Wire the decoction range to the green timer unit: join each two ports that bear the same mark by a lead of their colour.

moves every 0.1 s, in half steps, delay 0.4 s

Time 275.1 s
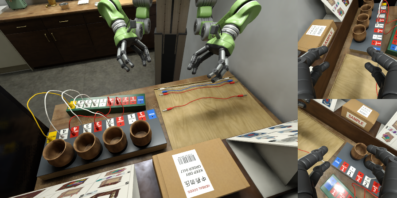C548 R493585373545562436435475429076t518454647i518546647m482546647r482454647e477594472 L554585358445561444446525580076t519546647i518453647m482454647r482547647e588590458

B497514554
B497517561
B497517559
B497514548
B498508530
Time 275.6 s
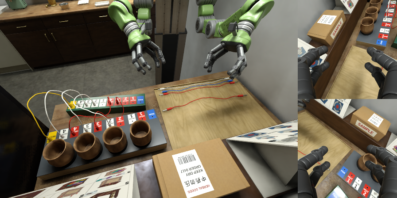C548 R509586369552562441442476422076t518454647i518546647m482546647r482454647e489594466 L571585360452562439438525575076t519546647i518453647m482454647r482547647e601590464

hold
hold
hold
hold
hold
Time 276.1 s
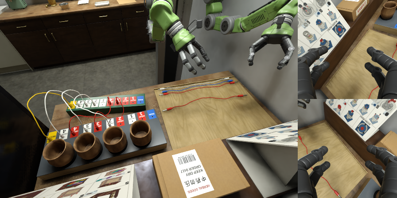C548 R549585369560562451456475414076t518454647i518546647m482546647r482454647e506594461 L612585371461561431427525563076t519546647i518453647m482454647r482547647e617590475

hold
hold
hold
hold
hold
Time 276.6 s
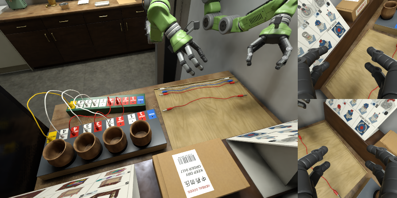C548 R546585368561562451455475414076t518454647i518546647m482546647r482454647e506594461 L609585370462562431427525563076t519546647i518453647m482454647r482547647e617590475

R497512503501498504500i500499500m500499500r500501500 L502512507503502497500m500501500
R496530507504494509500t500506494i500493494m500493494r500506494 L506530514507506491500t500494494i500506495m500506494r500494495
R493554510507490519500t500510490i500488487m500488487r500512487 L512554522512510487500t500490489i500511488m500512487r500489488
R488572513508486523500t500512486i500487485m500487485r500513485 L517572530518514482500t500488486i500513485m500513485r500487485
R484584514511484528500t500511490i500489490m500489490r500511490 L519586535521516477500t500489490i500511489m500511490r500489489
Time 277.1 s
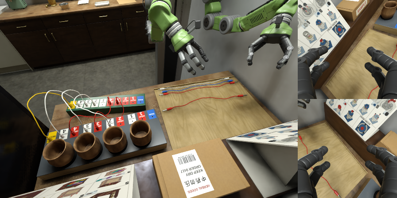C548 R546585369561562451455475414076t518454647i518546647m482546647r482454647e506594461 L609585370462562432427525564076t519546647i518453647m482454647r482547647e617590475

R479588515512482530500t500508494i500490496m500490496r500510496 L523588538522518475500t500492494i500510494m500510495r500490494
R475588516512482532500t500504498i500490499m500491499r500510499 L527588539522518475500i500510498m500510499r500490498
R471584515510482532500t500503499i500489499m500489499r500511499 L530586540522518475500t500497499i500511500m500511500r500489500
R469580514512482530500t500505500i500494500m500495500r500506500 L532582540522518475500t500496500i500505500m500505500r500495500
R465578513512482530500t500506500i500495500m500495500r500505500 L536578541524518475500t500495500i500505500m500505500r500495500
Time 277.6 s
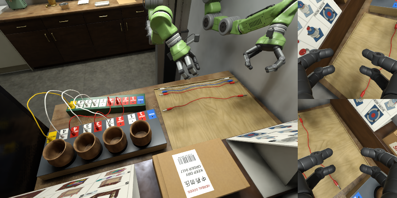C548 R543603371552576462470474408044t518470632i518529631m482529631r482471631e507596461 L613603377466576445439526575044t519530632i518470632m482470631r482530632e617593477

R462576510512482530500t500505500 L539574540524518475500t500495500i500503500r500497500
R460572509512482532500t500504500 L541572539522516475500t500496500i500503500r500497500
R458566509510482532500t500504500e507518483 L543568539522516473500t500496500e499508498
R458562509510484530500t500501499i500498499m500498499r500502499 L547564540522518473500t500495500
R456558508510484530500t500504497i500492496m500492496r500508496 L547556538521518477500t500497498i500506497m500506497r500494497
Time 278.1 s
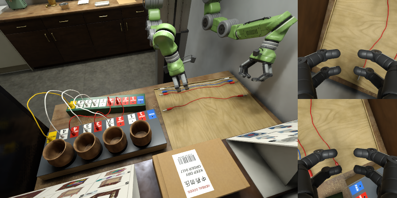C548 R534626375534591478493479403025t518477631i518518631m482518631r482482631e508599459 L622626387477591467458521588026t519524631i518481631m482482631r482519631e617597478

R459550505509484527500t500501499i500499499m500498499r500501499 L545550533519516478500t500499500i500501500m500500499r500499500
R468538503507488521500t500502501i500503501m500502501r500498501 L534538526515510483500t500499500i500499500m500499500r500501500
R478524504504492514500 L522524519510508488500
R488510505502496509500 L509510511504504493500
L502502507
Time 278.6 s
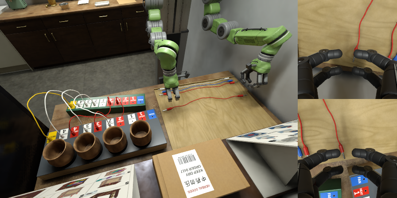C548 R523643377510599491513490401014t518482629i518513629m482513629r482487629e509603456 L635643398494599488476511596016t519517630i518485630m482486630r482515629e617601477

Rr500499500 Le501512490
hold
Le501508490
hold
hold
